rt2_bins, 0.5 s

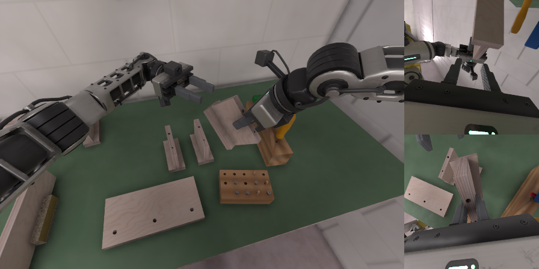R 419 -95 227, 33 44 -83, 78 -63 -2, 17. L 471 -1 274, -58 -82 0, 82 -58 0, 42. Base. Head 0 50. Camera 117 0 535, 64 1 -77, 1 -100 0

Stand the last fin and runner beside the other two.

0 159 128 92 86 174 84 255 129 129 128 128 128 128 157 128 128 128 128 128
